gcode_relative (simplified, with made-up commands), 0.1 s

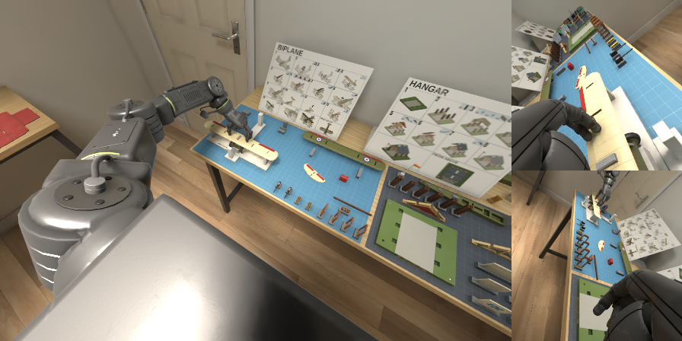R 299 -449 1043, 0 0 -100, 50 86 0, 28, tips 12 12 105, 13 67 105, 5 37 62, -9 34 55, -18 33 50. L 526 382 880, 0 -1 -100, -17 99 -1, 68, tips 13 2 104, 20 -79 106, 5 -78 104, -9 -34 55, -18 -32 50. Base. Head 32 56. Camera 109 35 1430, 47 30 -83, 54 -84 0

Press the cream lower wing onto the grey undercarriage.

T1 G91 G1 X0.6 Y0.4 Z0.0 A0.0 B0.0 C0.0 S27.9
T2 G91 G1 X0.4 Y0.4 Z3.6 A0.0 B0.0 C1.5 S67.8
T2 M100 (index) 0.1 -0.3 -0.9
T2 M100 (middle) 0.3 -1.7 0.1
